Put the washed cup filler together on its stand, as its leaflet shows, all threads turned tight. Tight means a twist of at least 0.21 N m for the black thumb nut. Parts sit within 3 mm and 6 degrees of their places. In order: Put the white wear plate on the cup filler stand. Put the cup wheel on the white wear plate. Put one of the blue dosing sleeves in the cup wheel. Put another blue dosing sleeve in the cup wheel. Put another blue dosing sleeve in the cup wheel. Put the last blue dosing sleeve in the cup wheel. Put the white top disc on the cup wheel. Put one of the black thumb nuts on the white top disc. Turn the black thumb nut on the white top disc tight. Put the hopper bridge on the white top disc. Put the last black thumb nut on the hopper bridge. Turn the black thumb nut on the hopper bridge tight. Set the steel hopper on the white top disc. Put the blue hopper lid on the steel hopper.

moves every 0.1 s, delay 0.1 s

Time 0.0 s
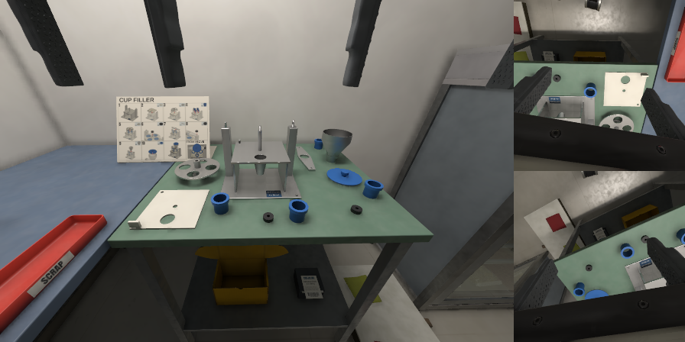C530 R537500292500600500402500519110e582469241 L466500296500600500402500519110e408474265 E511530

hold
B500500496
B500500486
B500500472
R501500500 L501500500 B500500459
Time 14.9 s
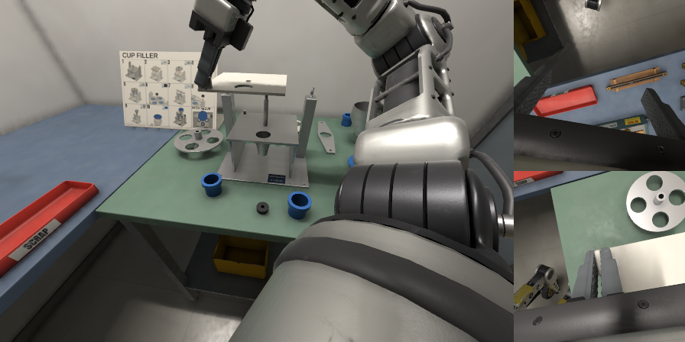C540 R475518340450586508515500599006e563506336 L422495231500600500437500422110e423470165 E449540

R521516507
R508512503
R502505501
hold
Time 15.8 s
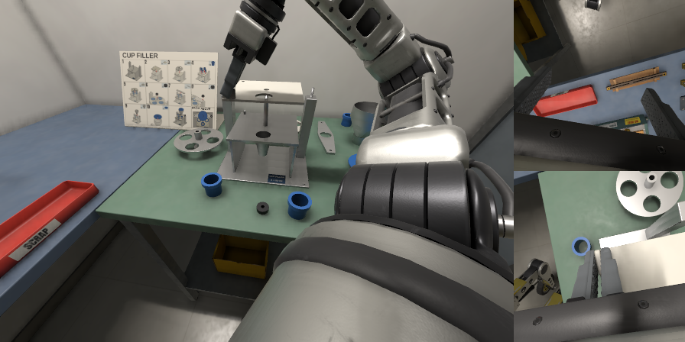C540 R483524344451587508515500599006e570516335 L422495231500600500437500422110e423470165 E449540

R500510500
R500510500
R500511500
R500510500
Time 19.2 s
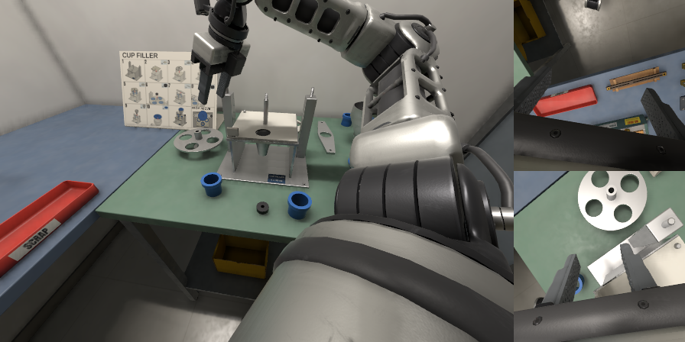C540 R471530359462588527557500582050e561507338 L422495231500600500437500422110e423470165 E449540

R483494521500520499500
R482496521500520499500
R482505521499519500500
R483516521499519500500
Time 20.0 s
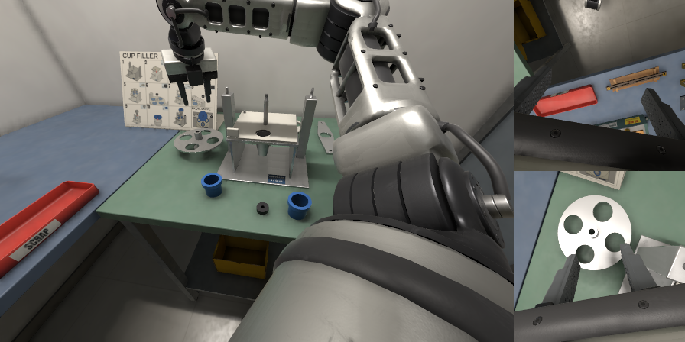C540 R456540377484590541593499537050e537497340 L422496231500600500437500422110e423470165 E449540

R483538520499519500500
R484538518499518500500
R489535513500513500500
R493528507500507500500
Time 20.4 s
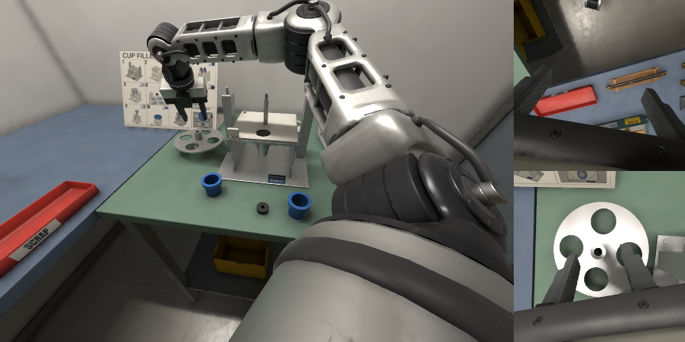C540 R449556385496591542599499511050e522501341 L422496231500600500437500422110e423470165 E449540

R497516503500503500500
hold
hold
hold
hold
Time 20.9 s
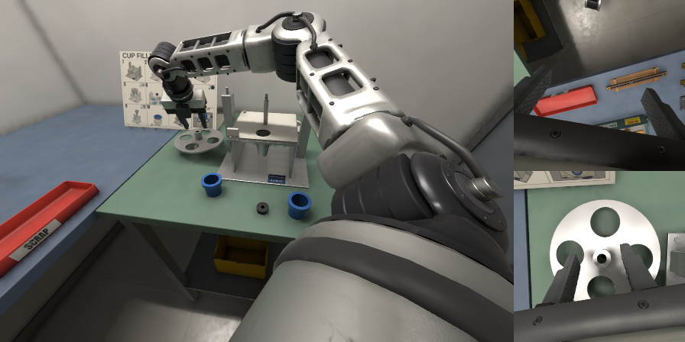C540 R448562386498591542600499506050e518504342 L422495231500600500437500422110e423470165 E449540

R500508501500500501500
R500516502
R501521502
R500518501e501510503
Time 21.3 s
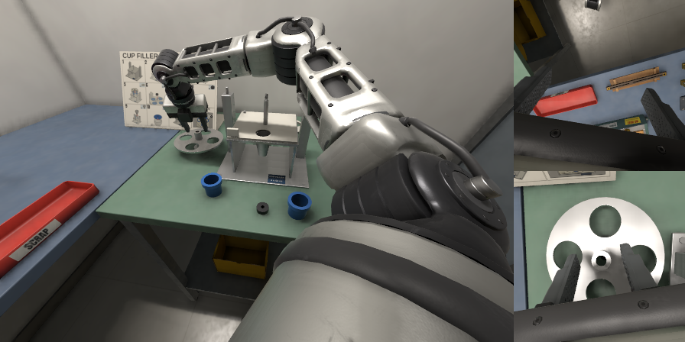C540 R448566386497591542600500506050e518506342 L422495231500600500437500422110e423470165 E449540

R501511500e502509503
R500504500
hold
R500500500500500500460
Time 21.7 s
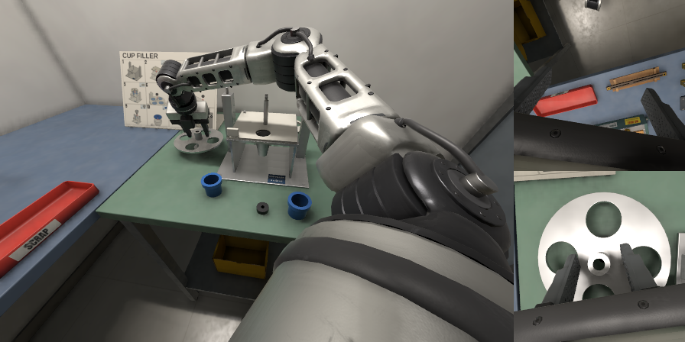C540 R448570387497591542600500506050e518509343 L422495231500600500437500422110e423470165 E449540

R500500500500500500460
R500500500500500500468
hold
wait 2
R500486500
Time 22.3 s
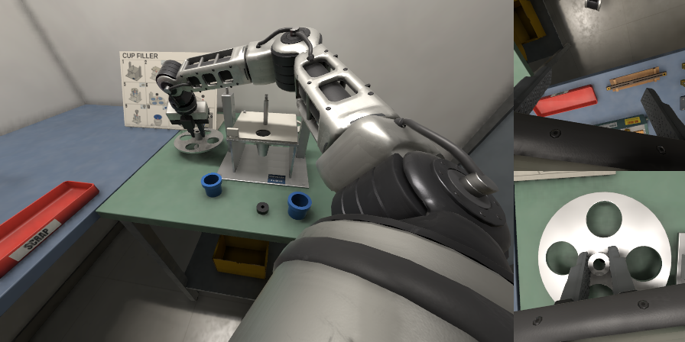C540 R448570387497591542600500506023e518509343 L422495231500600500437500422110e423470165 E449540

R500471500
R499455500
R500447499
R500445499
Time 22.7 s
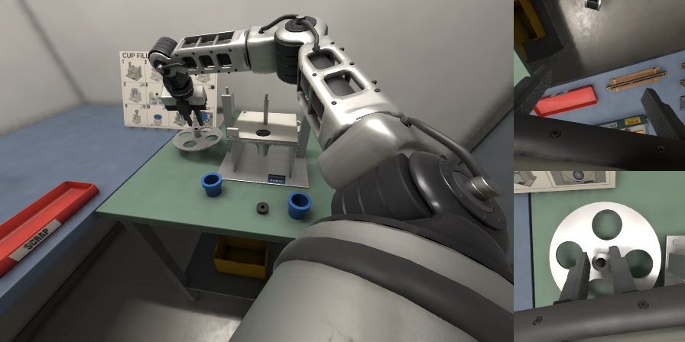C540 R448557387497591542600500506016e518505342 L422495231500600500437500422110e423470165 E449540

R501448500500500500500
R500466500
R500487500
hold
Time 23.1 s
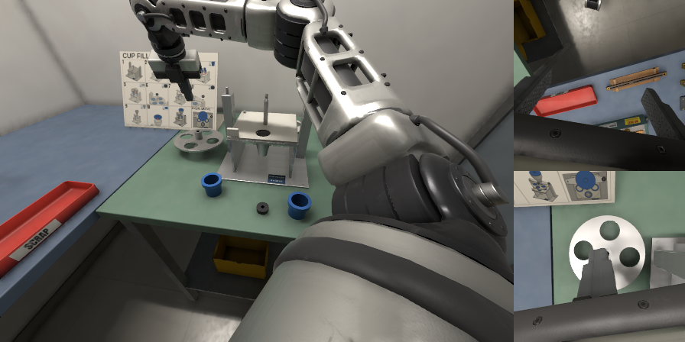C540 R448539386497591542600501507000e517498339 L422495231500600500437500422110e423470165 E449540

R500500500
hold
R500500500500500500540
R499503500500502500540
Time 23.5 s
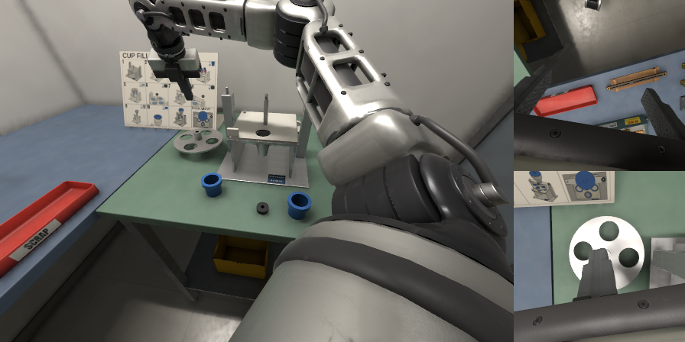C540 R448539386497591542600500506000e517498339 L422495231500600500437500422110e423470165 E449540

R499506500500505500537
R499517500500506500500
R500530501500506500500
R500539501
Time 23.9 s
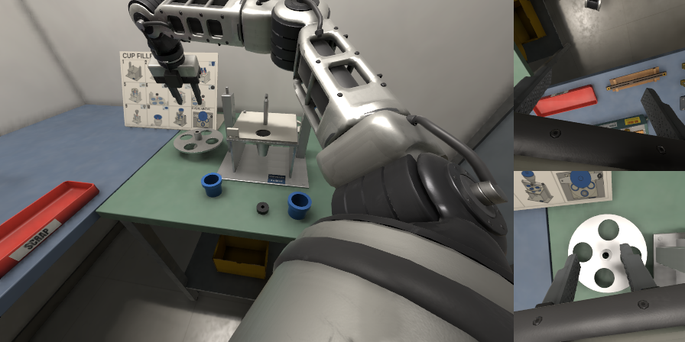C540 R448544386500591542600501500050e516499339 L422495231500600500437500422110e423470165 E449540

R500540500
R500533499
R500525500
R500515500
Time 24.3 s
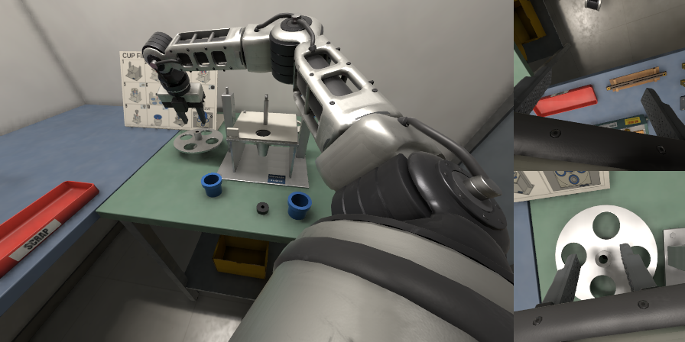C540 R448559386501591542600500498050e516505342 L422495231500600500437500422110e423470165 E449540

hold
R500501500
hold
hold
R500505500
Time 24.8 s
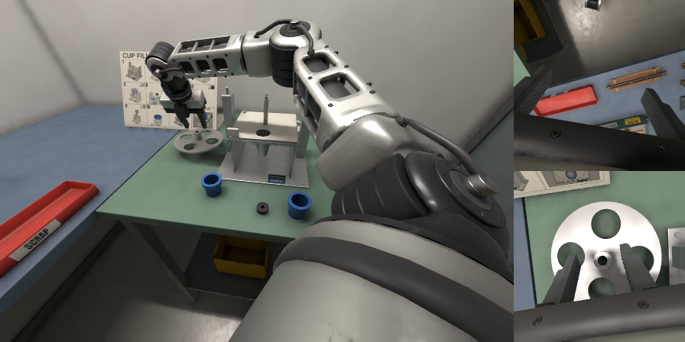C540 R448562386500591542600500498050e516507342 L422495231500600500437500422110e423470165 E449540

R501513500500500499500
R501519500
R500520500
R500514500
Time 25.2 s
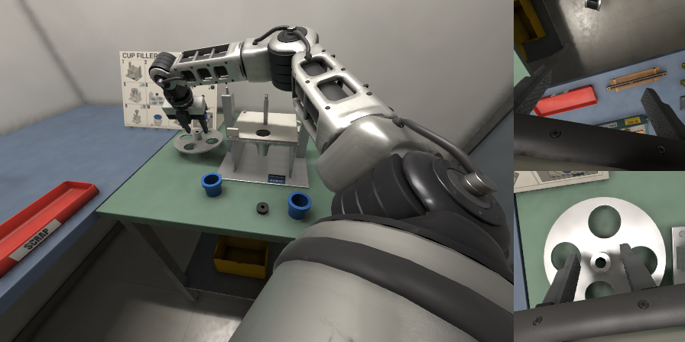C540 R448568386501591542600499498050e516508343 L422495231500600500437500422110e423470165 E449540

R500507499
hold
R500500500499500500460
R500499500499500500460
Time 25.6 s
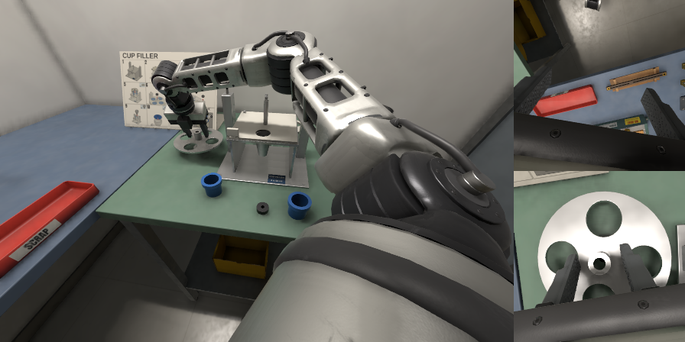C540 R448570386501591542600499498050e516510343 L422495231500600500437500422110e423470165 E449540

R500499500500500500460
hold
hold
hold
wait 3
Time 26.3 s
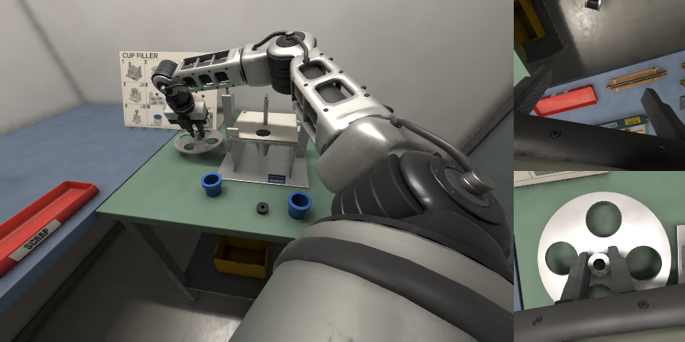C540 R448570386501591542600499498023e516510343 L422495231500600500437500422110e423470165 E449540

hold
R500485500
R500470500
R499455499e500481494
R500448499e499478492
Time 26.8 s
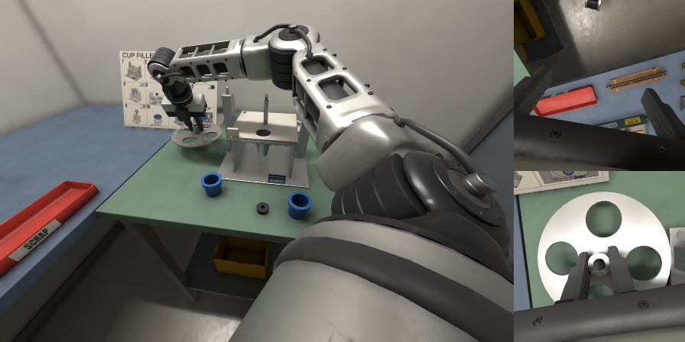C540 R448562386501591542600499498023e516508342 L422495231500600500437500422110e423470165 E449540

R500443499e497478491
R501443500e495480490
R500444500e493480488
R502445499500498500500
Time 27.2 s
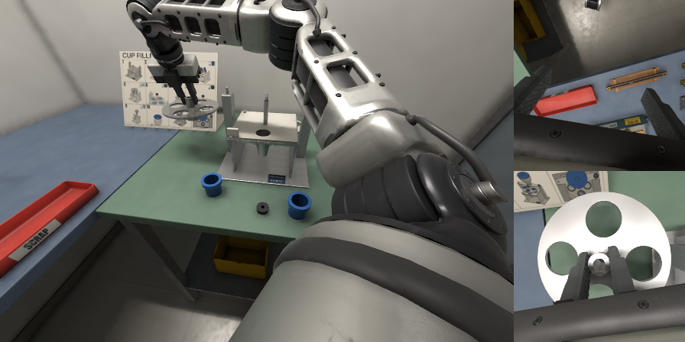C540 R448539386501591542600499498023e515499339 L422495231500600500437500422110e423470165 E449540

R511449494500490500500
R521456491501481500500
R528467489501476500500
R530477487500473500500
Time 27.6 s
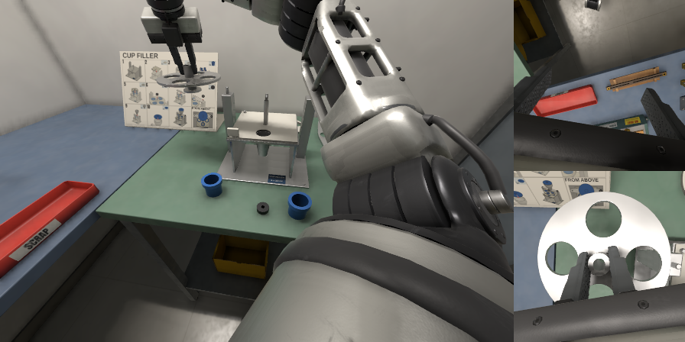C540 R454519384493591542599499517023e520492336 L422495231500600500437500422110e423470165 E449540

R531483486500472500500
R532485486500472500500
R532488485499472500500
R531491485499472500500
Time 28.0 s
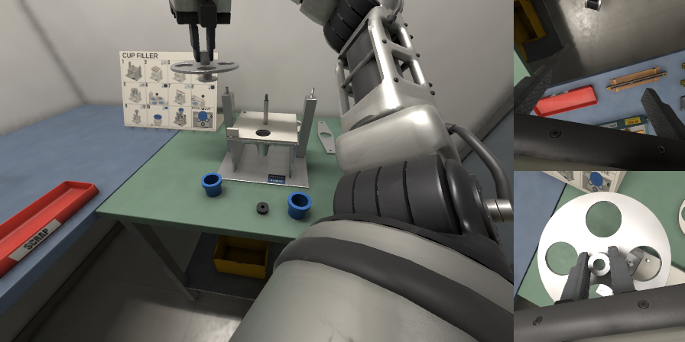C540 R468512378477591536583499555023e539494338 L422495231500600500437500422110e423470165 E449540

R531494485500472500500
R532497485500472500500
R532499485500472500500
R532499485500472500500
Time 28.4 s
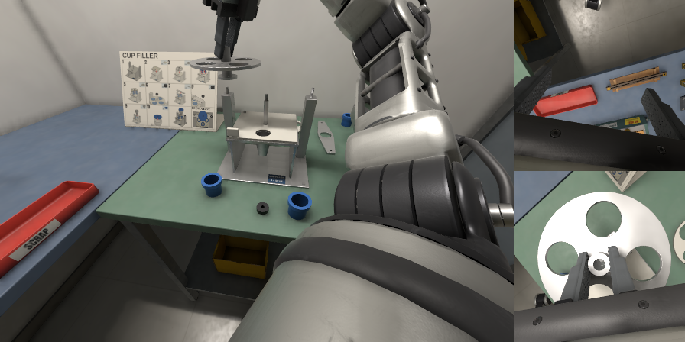C540 R481510371464591523553499585023e554501338 L422495231500600500437500422110e423470165 E449540

R532499484500472499500e522515496
R533499484500472499500e520513495
R533500484500472500500
R531503485499474500500
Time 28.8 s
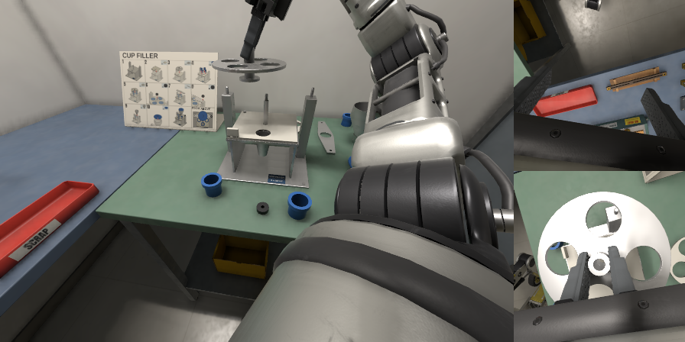C540 R495510365458591507514499599023e564508337 L422495231500600500437500422110e423470165 E449540

R523511490499481499500
R513516494500489499500
R505512497500495500500
hold
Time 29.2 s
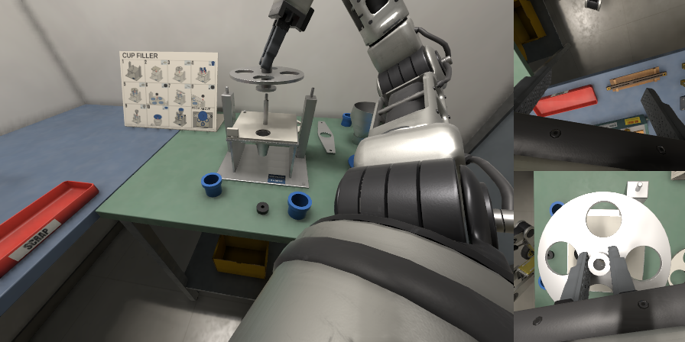C540 R503515360458591497490499599023e569515336 L422495231500600500437500422110e423470165 E449540

hold
R500499500
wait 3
R500500500
hold
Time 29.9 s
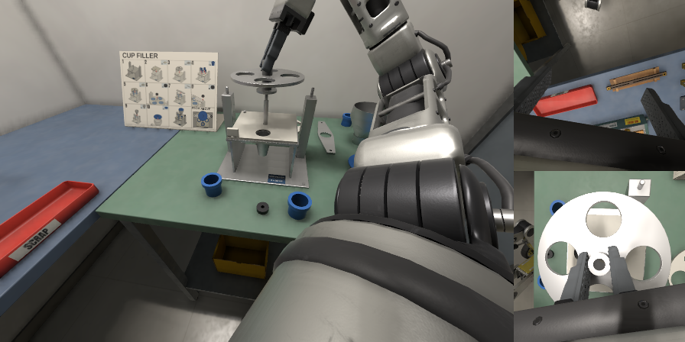C540 R504515360458591496489499599023e570516336 L422495231500600500437500422110e423470165 E449540

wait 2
R500500499
R500501499500500499500
R500506499
R500510500
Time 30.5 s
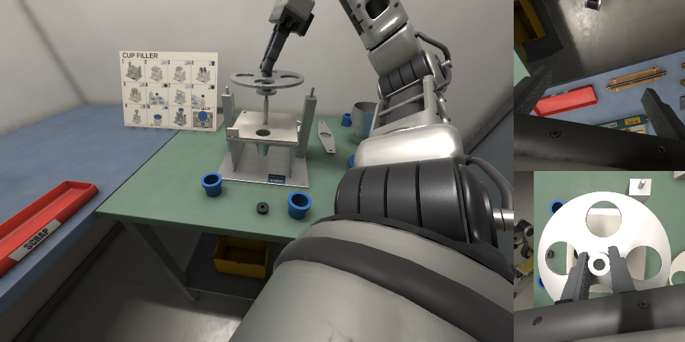C540 R504516360458591496489499599023e570517336 L422495231500600500437500422110e423470165 E449540

R500513500
R500512500
R500507500
hold
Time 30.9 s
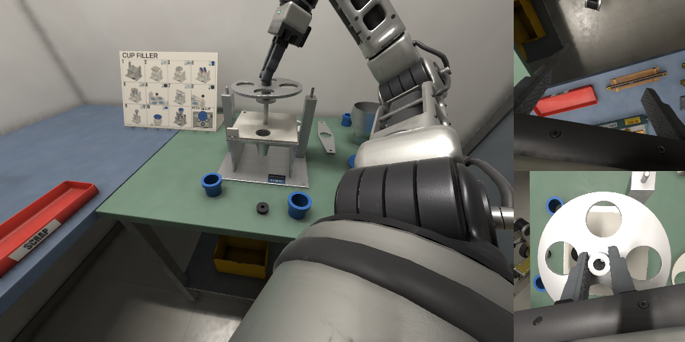C540 R503521360459591496489499599023e572520335 L422495231500600500437500422110e423470165 E449540

hold
R500508499
R500518499
R500524500
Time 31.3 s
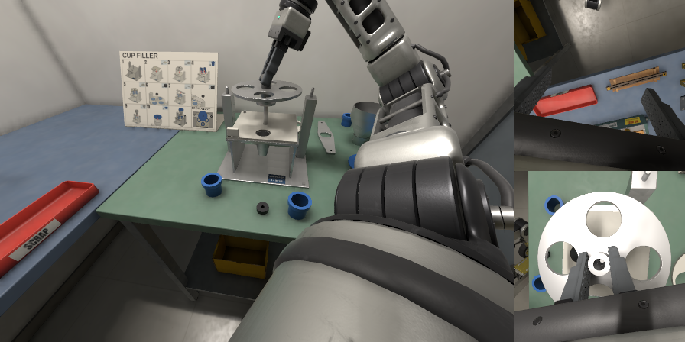C540 R503523360459591496489499599023e572521335 L422495231500600500437500422110e423470165 E449540

R500525500
R500523500
R500519499
R500510499
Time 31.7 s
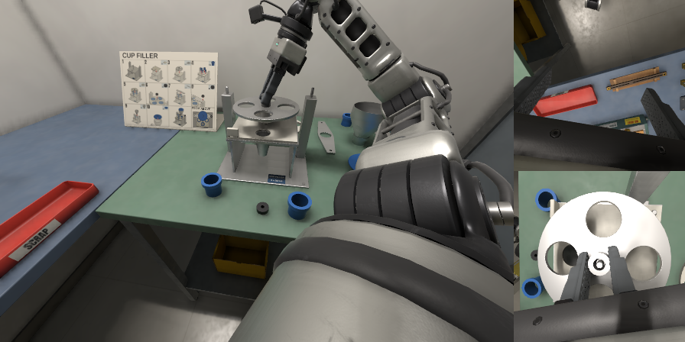C540 R503534360459591496489499599023e576527333 L422495231500600500437500422110e423470165 E449540

hold
hold
R500502500499499500519
hold
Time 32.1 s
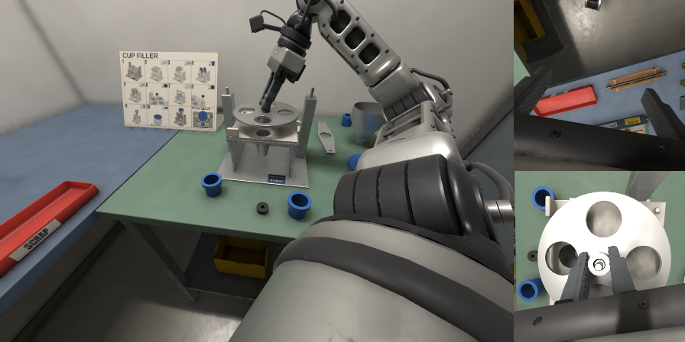C540 R503536360459591496489499599023e577528332 L422495231500600500437500422110e423470165 E449540

R500501500500500500500
hold
hold
hold
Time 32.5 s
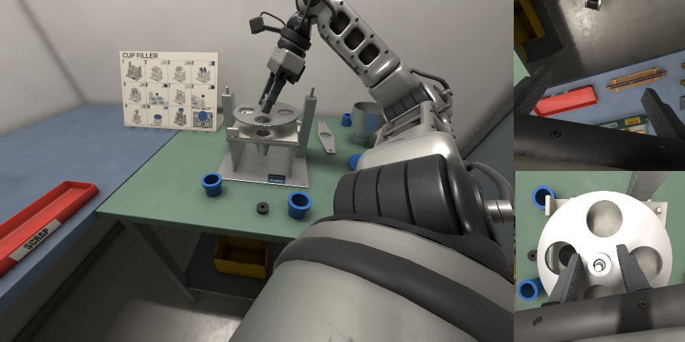C540 R503537360459591496489500599042e577528332 L422495231500600500437500422110e423470165 E449540

R500486500
R499472499500501499500
R493466494500506498500
R487470488500512497526
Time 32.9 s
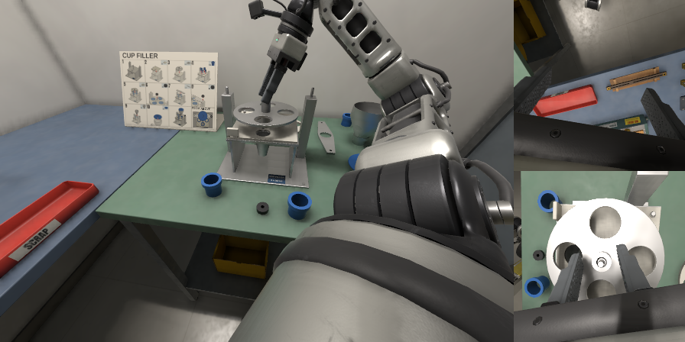C540 R503529360459591496490500600042e575525334 L422495231500600500437500422110e423470165 E449540

R482484484500516497500
R479499481500518497500
R479509481499519496500e493488502
R479511481499519496500e492486502
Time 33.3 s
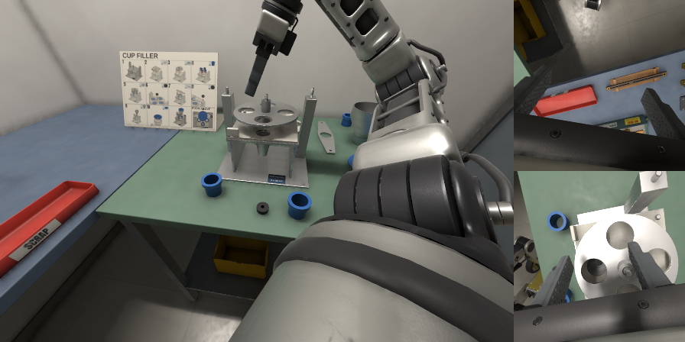C540 R495524353464593506514500599068e570519336 L422495231500600500437500422110e423470165 E449540

R479510480499519497500
R479511479499519497500
R479511480498519496500
R479511480498519496500
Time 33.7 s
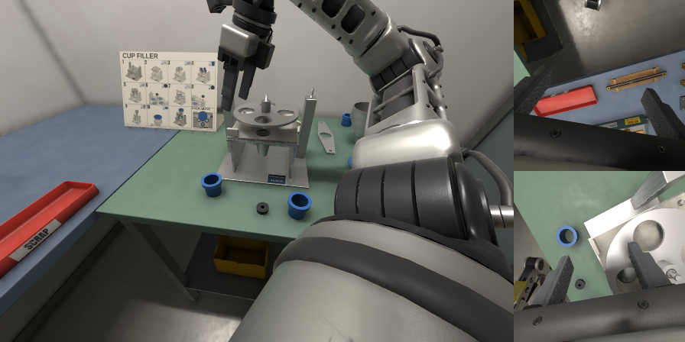C540 R486529344472595514542499591068e566513337 L422496231500600500437500422110e423470165 E449540

R479512479498519497500
R480513479497519498500
R479515479497519498500e476480501
R480519480497519497500e475480500
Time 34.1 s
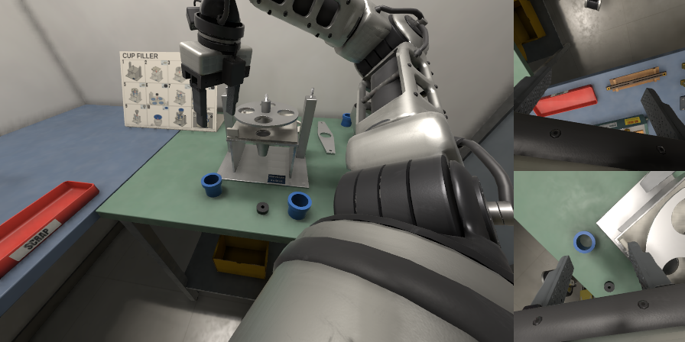C540 R477535336481597517565500576068e556505339 L422496231500600500437500422110e423470165 E449540

R483530482497516498500
R487543486498512499500
R493551493499507499500
R498552498
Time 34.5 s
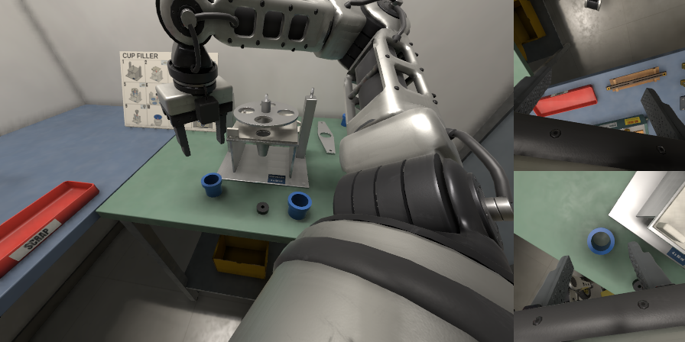C540 R470550329488598517580499560068e547501340 L422495231500600500437500422110e423470165 E449540

R500544500
R500532500e500510504
R500517500e500503501
hold
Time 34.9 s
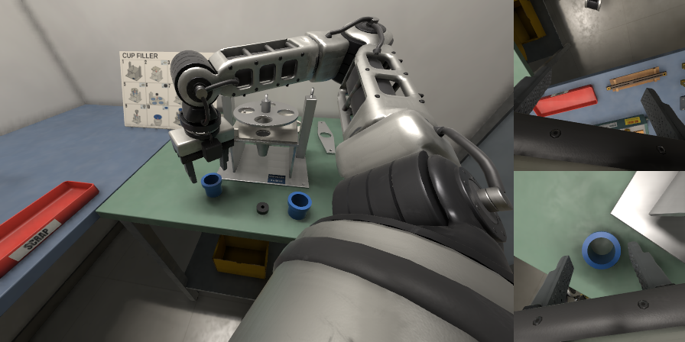C540 R470566329488598517580499559068e545506343 L422495231500600500437500422110e423470165 E449540

hold
hold
R500505501499500501500
R500510502
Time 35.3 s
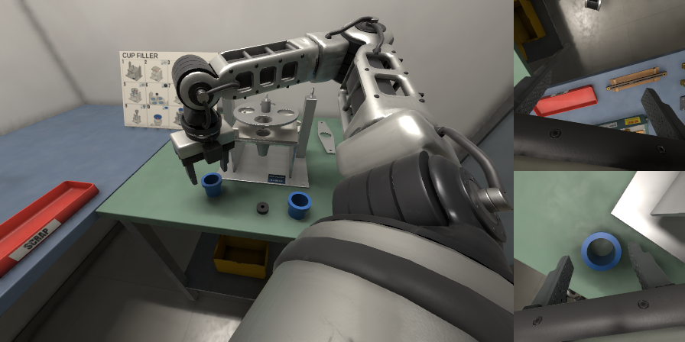C540 R470567329488598517580500560068e545506343 L422495231500600500437500422110e423470165 E449540

R501512502
R500510501
R500507500
hold
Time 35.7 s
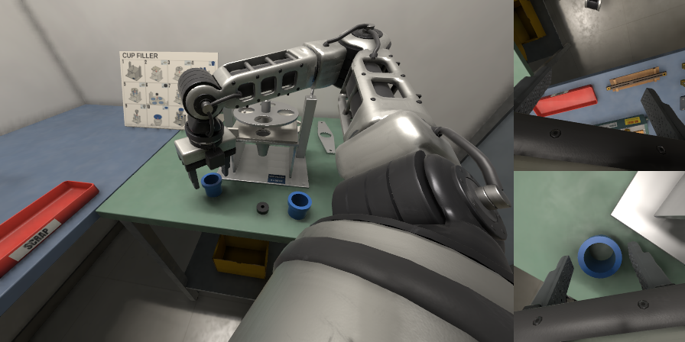C540 R470571329487598516580501559068e545508343 L422495231500600500437500422110e423470165 E449540

hold
R500499500500500500474
hold
hold
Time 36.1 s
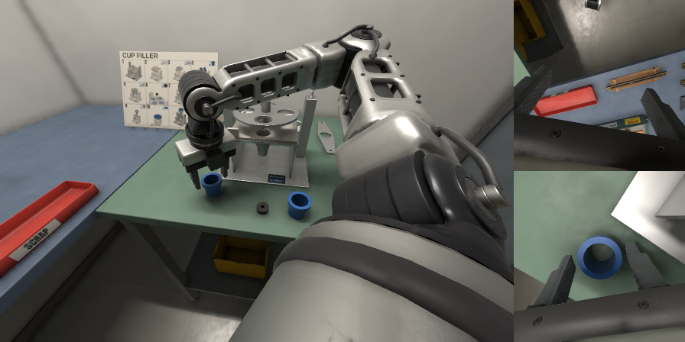C540 R470572329487598516580501560050e545509343 L422495231500600500437500422110e423470165 E449540

hold
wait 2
R500488500500500500490
R500474500
R500461500
